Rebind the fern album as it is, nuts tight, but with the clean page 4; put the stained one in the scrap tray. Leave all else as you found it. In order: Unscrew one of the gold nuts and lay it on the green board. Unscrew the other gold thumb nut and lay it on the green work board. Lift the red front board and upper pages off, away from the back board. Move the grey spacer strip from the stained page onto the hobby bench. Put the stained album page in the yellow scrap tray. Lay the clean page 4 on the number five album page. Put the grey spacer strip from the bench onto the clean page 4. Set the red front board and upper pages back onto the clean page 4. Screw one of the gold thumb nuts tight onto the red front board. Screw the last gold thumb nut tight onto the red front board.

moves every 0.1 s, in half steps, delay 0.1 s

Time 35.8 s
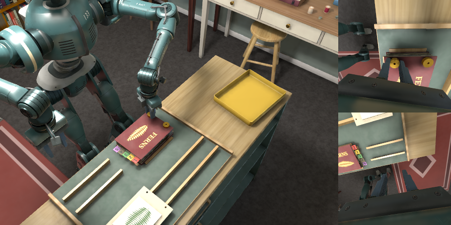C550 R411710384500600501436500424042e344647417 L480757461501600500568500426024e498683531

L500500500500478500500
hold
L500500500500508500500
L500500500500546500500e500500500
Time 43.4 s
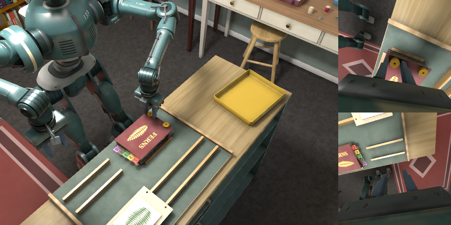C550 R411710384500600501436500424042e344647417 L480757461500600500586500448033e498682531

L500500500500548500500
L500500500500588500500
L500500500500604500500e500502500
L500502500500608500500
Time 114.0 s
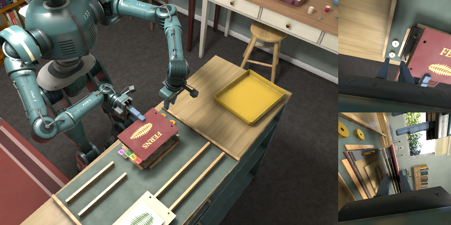C550 R472749443576512436510401493025e383731420 L500742461487599511436500423029e497684529

R451504455497500497500e446480467 L509500490
R442504447496500496500e433480466 L514500485500504500500
R437504442e422476467 L516500485
R434504439498502496500e417474473 L516500485500504500500
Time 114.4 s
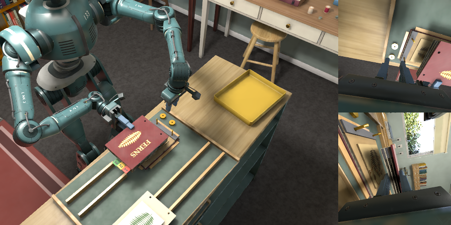C550 R462750433576510436508400495025e373727414 L502742459487598511434500425029e495684526

R432504441498502496500e415472477 L516500485
R434504442497500497500e416468482 L515502487500502500500
R435504441496500496500e416466488 L512502490500502500500
R435504441e419464494 L507500493
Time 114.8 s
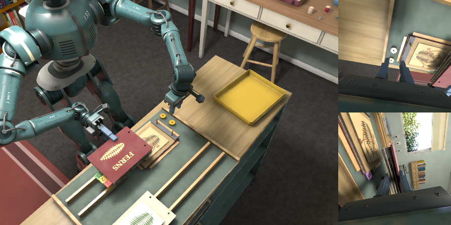C550 R447751420576507436506400496025e354721409 L506742455487598512433500426029e492685521

R434506439497502497500e422464499 L504500496
R434504439497502497500e425462505
R434506439497502497500e427462509
R434506439497500497500e431462513
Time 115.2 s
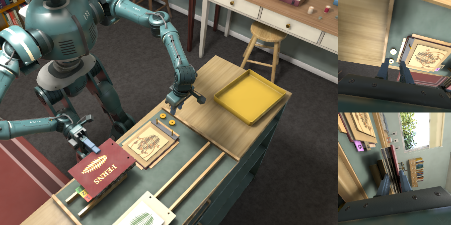C550 R430752405576504435504400497025e332710409 L506742455487598512433500426029e490685519

R435506441497500497500e440466515
R435504441496502496500e444468517
R438504446e455470516
R447506454
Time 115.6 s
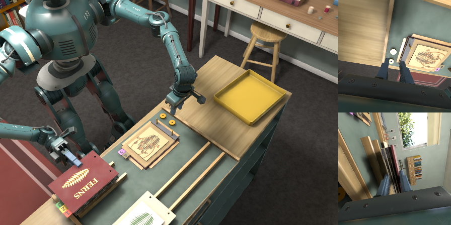C550 R418754393576502435502400499025e322704412 L506742455487598512433500426029e490686519

R459508462497502497500
R473516476
R485522486
R494520495
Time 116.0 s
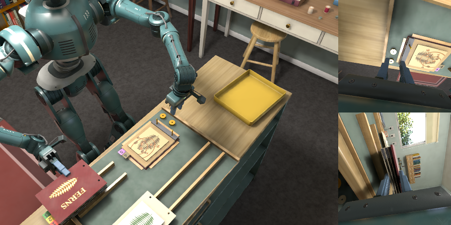C550 R409757386576500435501400500025e317701414 L506742455487598512433500426029e490685519

R500516497
hold
R500502500
hold
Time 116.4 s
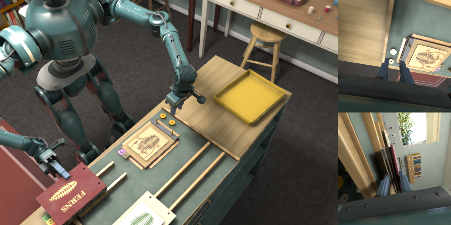C550 R409760386576500435501400500025e318703414 L506742455487598512433500426029e490685519

hold
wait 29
R500502500
R500504500
R499508501
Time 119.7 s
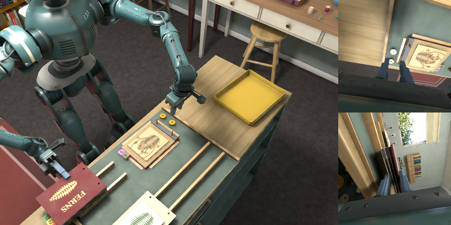C550 R409760386576501435501400500025e319703414 L506742455487598512433500426029e490685519

R499510501
R500510500
R500506500
R500502500
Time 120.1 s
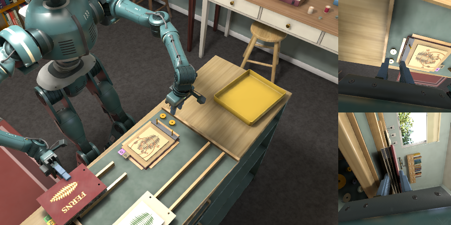C550 R409762386576500435501400500025e320704413 L506742455487598512433500426029e490685519

R500500500500500500513
hold
hold
hold
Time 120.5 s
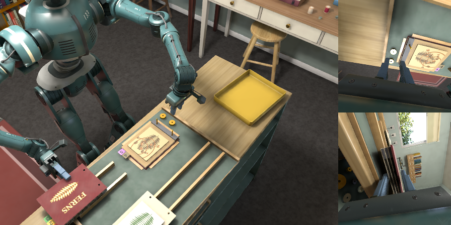C550 R409762386576500435501400500038e320704413 L506742455487598512433500426029e490685519

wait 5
R500498500
hold
hold
hold
R496500504 L493508496497500497503
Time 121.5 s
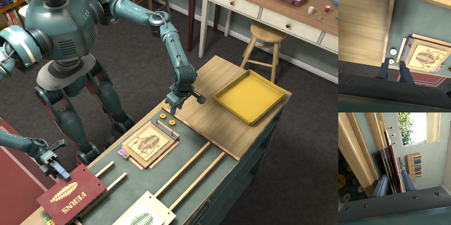C550 R409762386576500435501400500038e320704413 L506742455487598512433500426029e490685519

R489500509 L481520491494500495500
R479502516 L467536483492500490500
R477502522 L456546476488500486500
R483500522 L458548478487500488500
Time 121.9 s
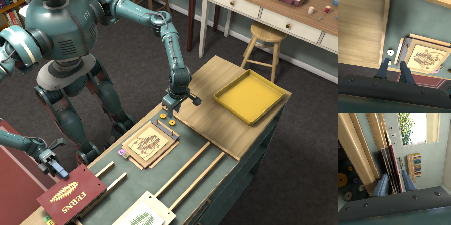C550 R407762388576500435501400500038e318703414 L502747453492599508433500426032e492687521

R494496519503500503500 L465546482488500489500
R512492525509500508500 L478540488
R528484534512500514500 L491534495497500497500
R540480545515498519500 L499536499
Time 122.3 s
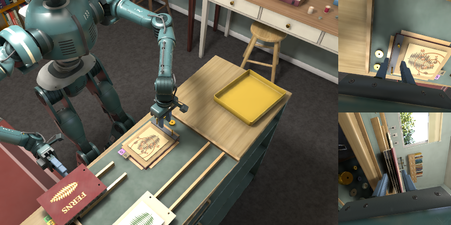C550 R406761394576507435505400496038e316701415 L495757448500600500433500426032e492691522

R546478550519498523522 L499536501
R549478550519498523500 L500532500
R556478546519498523500 L500524500
R571478532519500523500 L500514500
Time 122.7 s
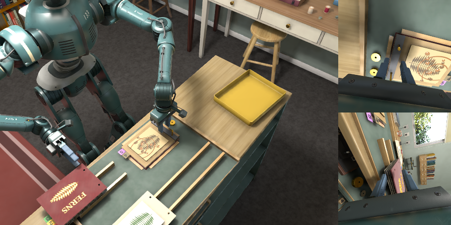C550 R415756403574525437519403484048e317700414 L495764448500600500433500426032e492695522

R584478518519500523500e573506464 L500506500500500500485
R589484497518498519500
R588486478513498515500
R578494463509500508500
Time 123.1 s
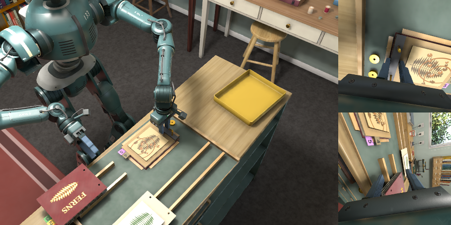C550 R435751406568547443536412470060e335702407 L495766449500600500433500426020e492696522

R569498452504500504500
R563500443
R563500441e548496492
R561500442e549494494
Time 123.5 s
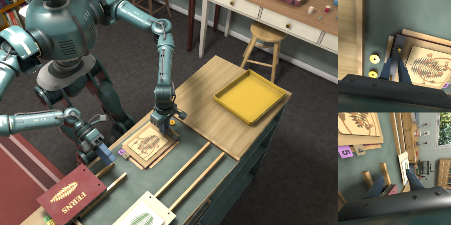C550 R449751397566550445539414468060e344702405 L495766449500600500433500426020e492696522

R563500443e551494495
R561500445 L500502500
R556500448
R541500461
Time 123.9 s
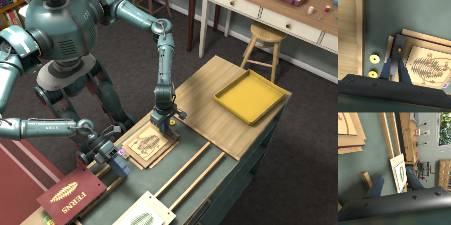C550 R465751383566550445539414468060e358701404 L495766448500600500433500426020e492696522

R524500476
R511502488
hold
hold
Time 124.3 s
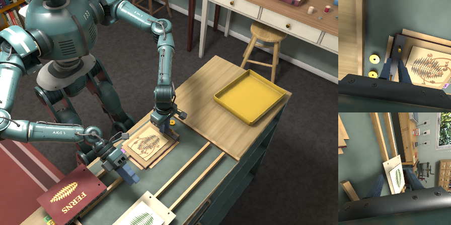C550 R470751378566550445539414468060e361701404 L495766448500600500433500426020e492696522

hold
L500492500
L500482500
L500470500
L500462500
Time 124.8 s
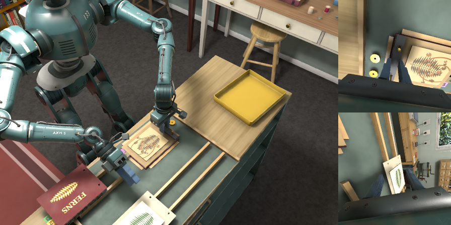C550 R470751378566550445539414468060e361701404 L495764449500600500433500426020e492694522

L500458500e503472500
L501462499
L513476495
L529488492
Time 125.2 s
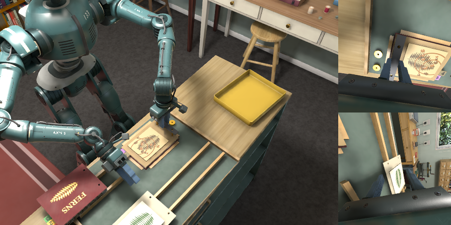C550 R470751378566550445539414468060e361701404 L495755448500600500433500426020e492690522

L559496483
L580500478
L570508480
L549512485
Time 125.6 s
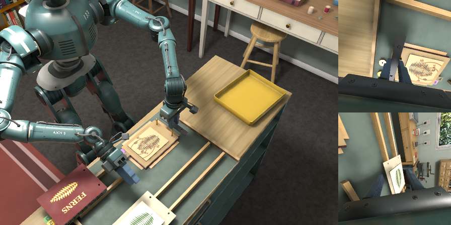C550 R470751378566550445539414468060e361701404 L506754445500600500433500426020e489691517

L538514488
L531512490
L515506495e436514452
Le468506479
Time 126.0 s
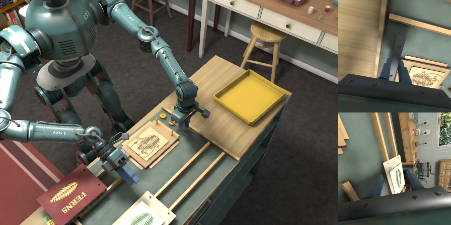C550 R470751378566550445539414468060e361701404 L515757443499600500433500426020e476696506

hold
hold
hold
L505502507e545492531
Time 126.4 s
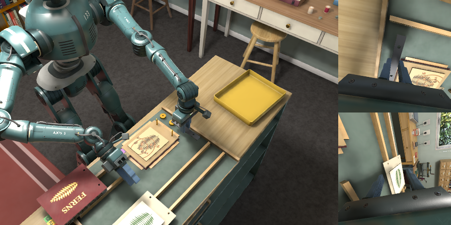C550 R470751378566550445539414468060e361701404 L516757443500600500433500426020e472697504

L505504518500498500500e579486562
L505504527e569492563
L506504535500498500500
L509506555500498500500
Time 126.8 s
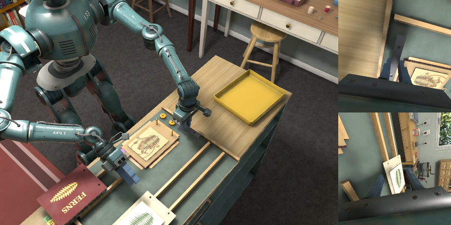C550 R470751378566550445539414468060e361701404 L517758447500600500433500426020e487695516

R500498500 L516510574500496500500
L517518586
L514526583501496501500
L510542558e524514554
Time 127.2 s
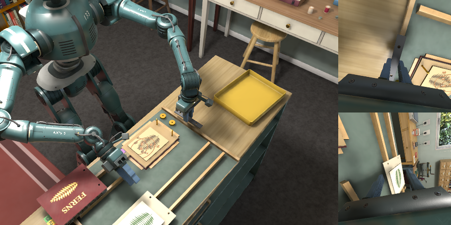C550 R470751378566550445539414468060e361701404 L520761463501600500435501424020e501695537

L504556528e507522520
L500548511e499518507
L500528503
L500516500
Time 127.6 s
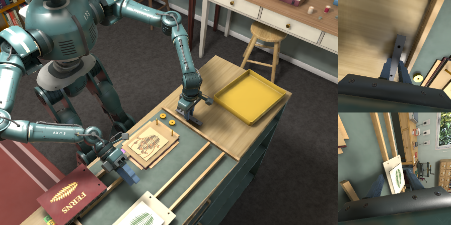C550 R470751378566550445539414468060e361701404 L521771469500600500436501423020e501698539

L499512499
hold
L500502500500500500510
hold
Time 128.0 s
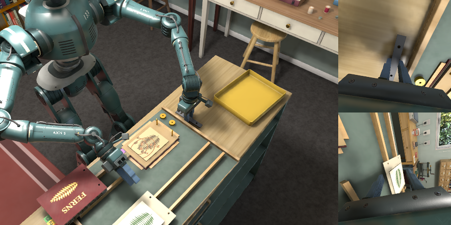C550 R470751378566550445539414468060e361701404 L521773469500600501436501423020e501699539

hold
hold
hold
hold
L500488500
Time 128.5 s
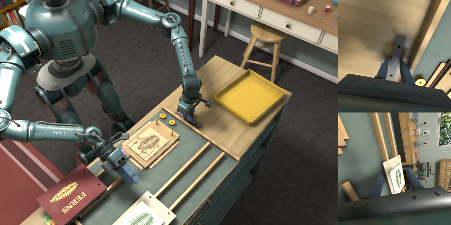C550 R470751378566550445539414468060e361701404 L521773469500600501436501423030e501699539

L500476500
L500462500
L498456496500500500492
L486468482499502501500
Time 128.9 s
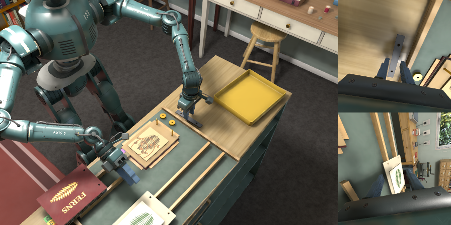C550 R470751378566550445539414468060e361701404 L521767469500600501436501423030e502697540

L473488470500504500500
L470500465500506500500
L475504469500506500500
L484516482
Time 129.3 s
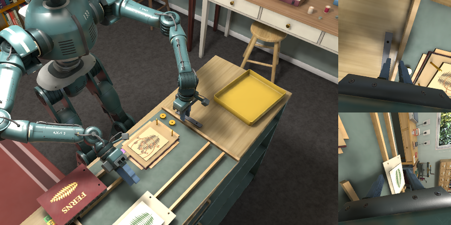C550 R470751378566550445539414468060e361701404 L516764463500600500433500425022e500696535

L494526495e495504490
L500524500e497506497
L500514500e499508499
L500508500
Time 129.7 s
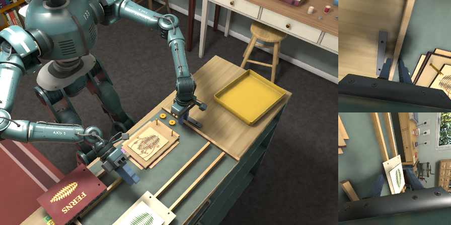C550 R470750378566550445539414468060e361701404 L515769461500600500433500426022e498698533

L500504500
hold
L500500500500500500478
hold
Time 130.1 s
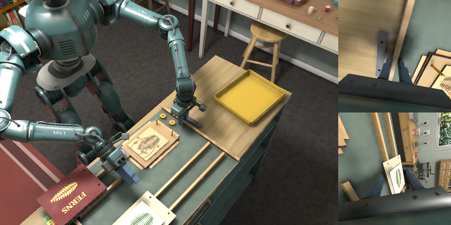C550 R470751378566550445539414468060e361701404 L515769461500600500433500426016e498698533

hold
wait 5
L496500502
L493500505
L489500509500498500500
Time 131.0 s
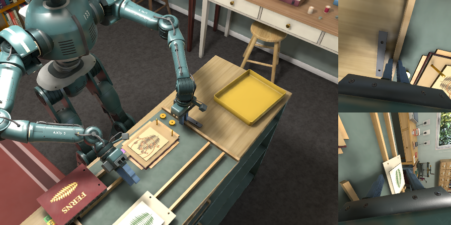C550 R470751378566550445539414468060e361701404 L515769461500600500433500426012e498698533

L484500512
L484500515500498500500
L484500515500498500500
L485500513500498500500
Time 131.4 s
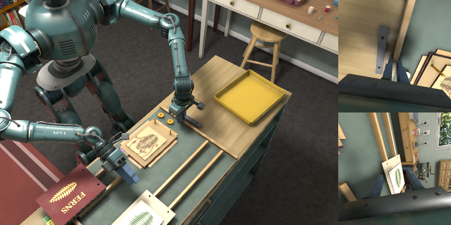C550 R470751378566550445539414468060e361701404 L512769463500600500434500425012e500698535

L482500514
L482500514500500500500
L484500512500500500500
L488500510500500500500
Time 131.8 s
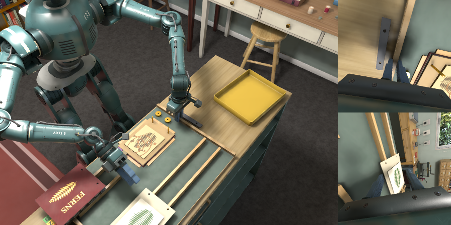C550 R470751378566550445539414468060e361701404 L509769466500600500436500423012e501697539

L490500508
L493500507
hold
hold
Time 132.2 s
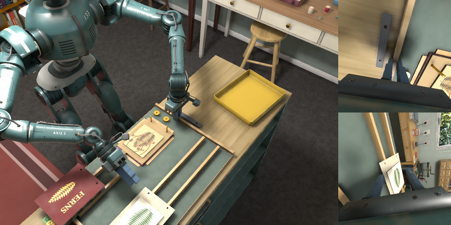C550 R470751378566550445539414468060e361701404 L508769467500600500437500423012e502697540

hold
L496500504500502500512
hold
hold
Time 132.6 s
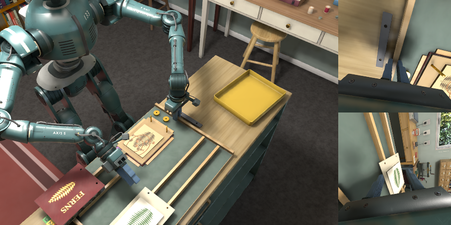C550 R470751378566550445539414468060e361701404 L507769467500600500437500423022e502697540

hold
hold
hold
L500482500
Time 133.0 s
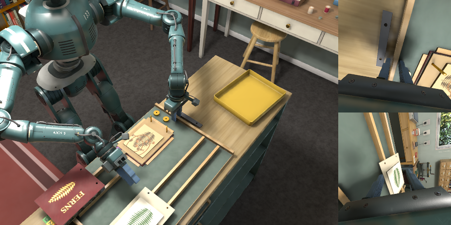C550 R470751378566550445539414468060e361701404 L507769468500600500436500423024e502697540

L499460499500502500500
L493436496500508500500e503460500
L483422495500518500500
L457434488500544500500
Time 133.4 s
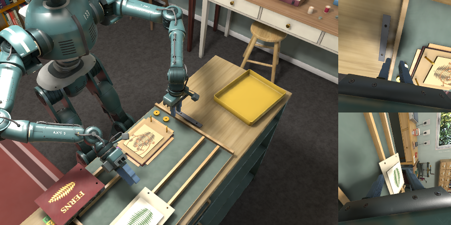C550 R470751378566550445539414468060e361701404 L506759467500600500433500426024e503692541

L431462480501572499500
L417484473498588493500
L411496470494594486500e487486472
L409500469491594478500
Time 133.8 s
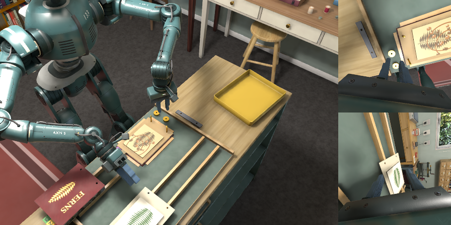C550 R470751378566550445539414468060e361701404 L491751462504600498404503473024e501688538

L412500468490592472515
L417508470493590466500
L424518471496582463500e471486452
L445528477494558465500
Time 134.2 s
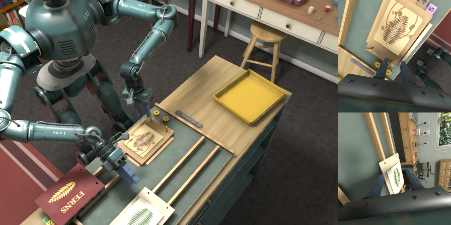C550 R470751378566550445539414468060e361701404 L470753455523595481416529547039e495684527

L470532486490534469500
L487526493491514481500
L497514497492504490500
L501506499
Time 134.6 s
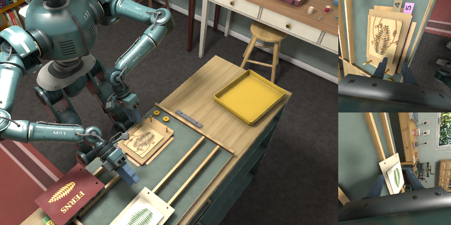C550 R470751378566550445539414468060e361701404 L466758453535589471431545556039e492685522

hold
hold
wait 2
L506508497501498501500
L510516492504498504500
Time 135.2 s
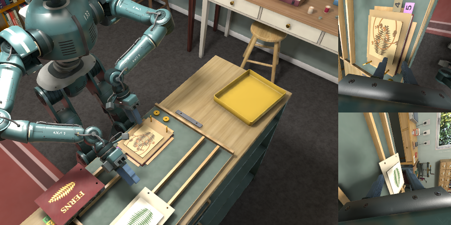C550 R470751378566550445539414468060e361701404 L466759452535589471431546556039e492685522

L512524490506500508500
L514526488506500508500
L510522492503500506500
L504514496
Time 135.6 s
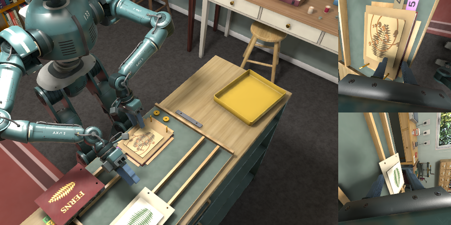C550 R470751378566550445539414468060e361701404 L469763450531592475428540557039e492688522

L501512499501500501500
L500512500
L500508500
hold
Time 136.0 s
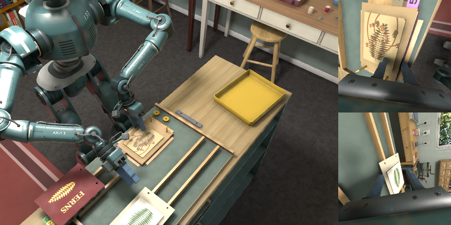C550 R470751378566550445539414468060e361701404 L469766450530592476428538558039e492690522

hold
L503504500
L503500500
L504498498
L506498497
L505498494
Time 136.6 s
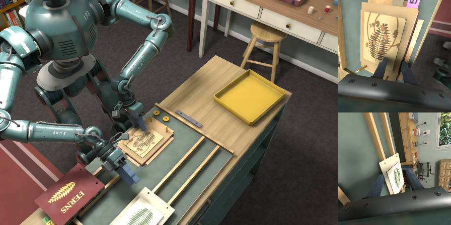C550 R470751378566550445539414468060e361701404 L469766450529592476428538558039e492690522

L504498496497500497500
L501496499490500488500
L501492501481500477500
L501490501477500471500e492484490
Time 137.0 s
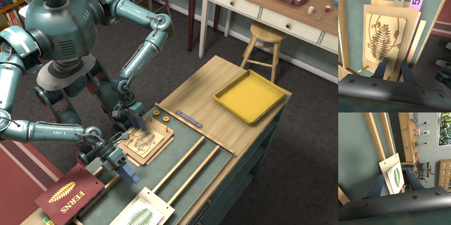C550 R470751378566550445539414468060e361701404 L470765449533590472430543556039e492690522

L500490500477500471500
L500490500477500471500
L500490503477500471500
L500492503477500471500
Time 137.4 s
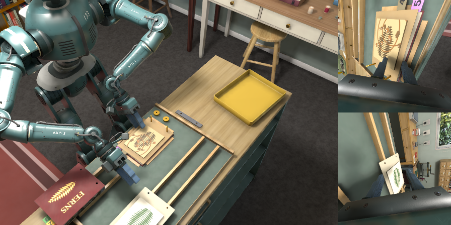C550 R470751378566550445539414468060e361701404 L470763449551575458442566547039e490688519

L500494500477500471500
L500496500477498471500
L501496501477498471500
L501494501477500471500
